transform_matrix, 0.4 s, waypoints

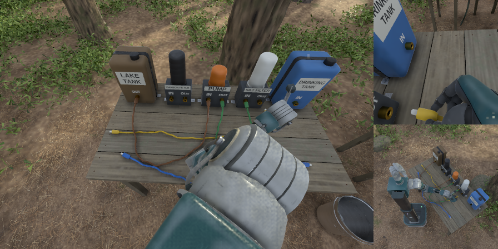R 46 -644 890, 53 -43 -73, -84 -41 -36, 4, tips 15 34 124, 16 61 125, 7 45 62, -10 43 56, -22 42 51. Base. Head -53 56. Camera 93 -61 1461, 34 -44 -83, -80 -60 0
matrix: 0.142 -0.836 0.530 0.046 -0.801 -0.412 -0.434 -0.644 0.581 -0.363 -0.728 0.890; gripper: 0.004; thumb: 0.015 0.034 0.124; index: 0.016 0.061 0.125; middle: 0.007 0.045 0.062; ring: -0.010 0.043 0.056; little: -0.022 0.042 0.051
base: 0.000 0.000 0.000
head: -0.924 0.976

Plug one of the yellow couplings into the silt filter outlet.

matrix: 0.181 -0.803 0.569 0.069 -0.787 -0.465 -0.406 -0.665 0.590 -0.374 -0.715 0.871; gripper: 0.000; thumb: 0.019 0.064 0.110; index: 0.021 0.031 0.111; ring: -0.011 0.043 0.055; little: -0.021 0.041 0.051
